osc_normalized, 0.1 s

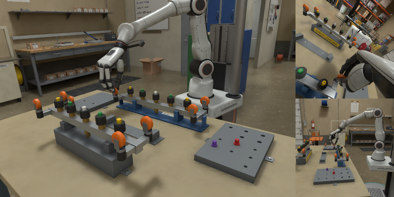R 627 -83 119, 3 1 -100, 98 19 3, 13, tips 21 47 177, 35 81 178, 10 83 178, -14 61 79, -31 59 72. Base. Camera 1085 815 402, -56 -76 -33, -79 61 -5

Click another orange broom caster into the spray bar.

[0.000, 0.000, 0.000, 0.000, 0.000, 0.000, 0.69, 0.000, -0.024, 0.002, 0.000, 0.028, 0.002, 0.000, 0.022, 0.002, 0.002, 0.001, 0.011, 0.001, -0.009, 0.009, 0.000, 0.000, 0.000]
